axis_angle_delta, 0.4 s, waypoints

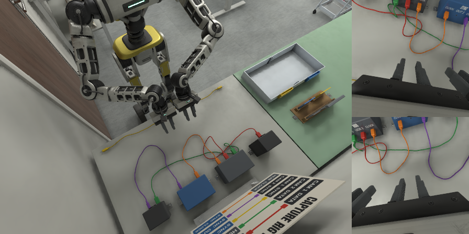R 545 -123 118, 50 0 -86, -2 -100 0, 28. L 546 2 119, 51 0 -86, -2 -100 -1, 28. Base. Camera 822 -234 926, -36 19 -91, 53 85 -3

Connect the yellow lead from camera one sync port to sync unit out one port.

right position: 0.1 0.0 -0.1; rotation: -0.34 0.93 0.11 0.1
left position: 0.2 0.1 -0.1; rotation: 0.25 0.91 0.32 0.5
base: -3.5 0.0 0.0
